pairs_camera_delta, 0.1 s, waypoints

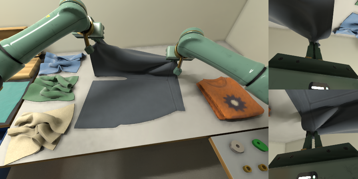R 195 -147 625, 4 2 100, -100 -4 4, 10. L -172 -232 587, 4 -6 100, -100 -4 4, 3. Base. Head 6 49. Camera 1306, 0 -66 -75

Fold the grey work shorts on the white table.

R: position x=+6 y=-15 z=+13 rotation rx=+0.1 ry=+0.0 rz=+0.0 grip=-5 | L: position x=+5 y=-17 z=+16 rotation rx=+0.4 ry=+0.3 rz=+0.4 grip=-3 | base forward=-21 left=+0 turn_left=+0.2 | head pan=-0.5 tilt=-0.3
